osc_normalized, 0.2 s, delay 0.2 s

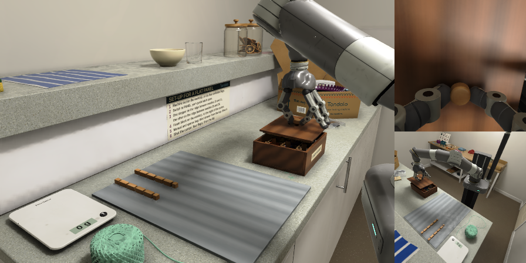R 317 -548 138, -6 0 -100, -96 28 6, 18, tips 0 -22 176, 30 94 177, 0 19 178, -30 103 174. Base. Camera 285 567 442, 33 -89 -31, -94 -35 -1

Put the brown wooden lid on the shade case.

[0.020, 0.067, -0.035, 0.000, 0.000, 0.000, 0.95, 0.000, 0.000, 0.000, 0.000, 0.000, 0.000, 0.000, 0.000, 0.000, 0.000, 0.000, 0.000, 0.000, 0.000, 0.000]
